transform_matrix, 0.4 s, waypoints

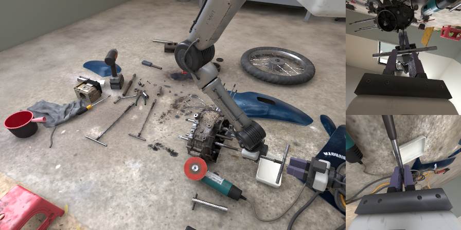R 9 -99 174, -24 37 -90, -87 32 36, 8. L 65 14 206, -43 -87 -25, 90 -43 -3, 30. Base. Camera 541 -349 839, -73 -11 -68, -16 99 0
right matrix: -0.424 -0.874 -0.239 0.009 -0.872 0.322 0.369 -0.099 -0.245 0.364 -0.898 0.174; gripper: 0.008
left matrix: 0.081 0.901 -0.426 0.065 0.240 -0.432 -0.869 0.014 -0.967 -0.032 -0.252 0.206; gripper: 0.030
base: 0.000 0.000 0.000

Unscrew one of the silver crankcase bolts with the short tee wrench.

right matrix: -0.424 -0.874 -0.238 0.009 -0.871 0.322 0.371 -0.100 -0.248 0.365 -0.898 0.175; gripper: 0.000
left matrix: 0.785 0.447 -0.430 0.064 -0.222 -0.445 -0.868 0.011 -0.579 0.776 -0.250 0.205
